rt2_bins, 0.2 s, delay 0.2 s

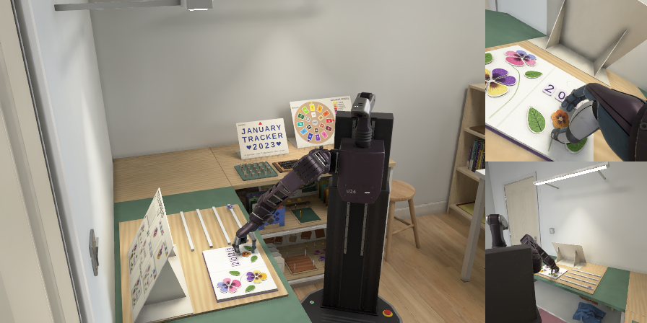R 384 -406 834, 24 10 -97, 44 -90 1, 40, tips 13 13 105, 20 65 105, 5 66 105, -8 34 53, -18 33 48. Base. Camera 1783 -24 1819, -89 -24 -39, -25 97 -3

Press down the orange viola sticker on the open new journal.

0 128 128 132 128 128 128 128 128 128 128 128 128 128 128 128 128 128 128 128 129 128 129 128 128 128
